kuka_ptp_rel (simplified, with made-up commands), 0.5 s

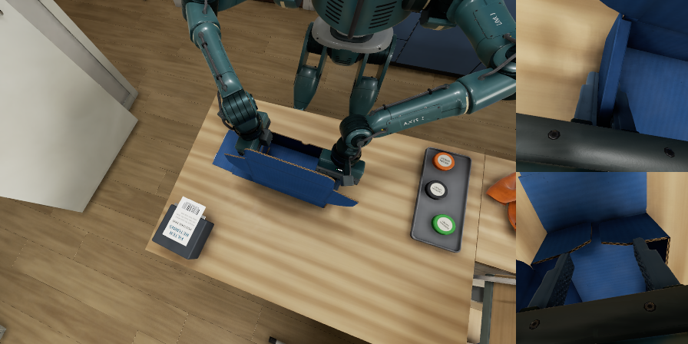R joints 108 29 -111 75 115 -79 -47, 549 -149 941, -1 14 -99, -100 4 1, 66. L joints 103 19 -113 85 78 -61 -112, 589 65 884, 45 -2 -89, -7 -100 -1, 10. Torso joints 317. Base. Camera 795 -3 1583, -27 -20 -94, -32 94 -11

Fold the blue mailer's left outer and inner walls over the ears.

R: PTP_REL {A1 5.40, A2 3.49, A3 -0.67, A4 4.68, A5 -1.97, A6 -2.24, A7 -9.79}
R: GRIP(90.5)
L: PTP_REL {A1 1.92, A2 0.71, A3 1.15, A4 1.31, A5 1.27, A6 -1.73, A7 -0.48}
L: GRIP(9.0)
